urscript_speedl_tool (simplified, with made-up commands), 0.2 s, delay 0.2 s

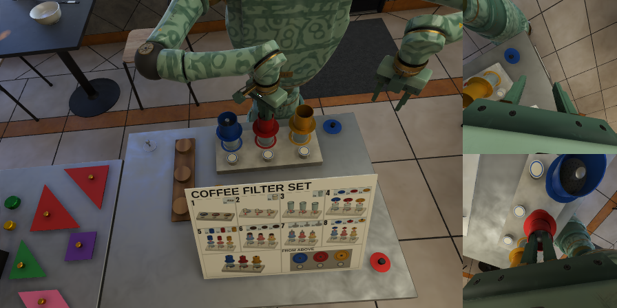R 41 677 539, 0 100 0, -69 0 72, 12. L 373 634 531, 0 100 1, 81 1 -59, 54. Base. Camera 838, -8 85 52, 100 9 0

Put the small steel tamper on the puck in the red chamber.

right: speedl(in_tool([0.001, -0.003, 0.001, 0.00, 0.00, 0.00]), a=5)
right: rq_move(193)
left: speedl(in_tool([0.000, 0.000, 0.000, 0.00, 0.00, 0.00]), a=5)
left: rq_move(129)
set_base([0.000, 0.000, 0.00])
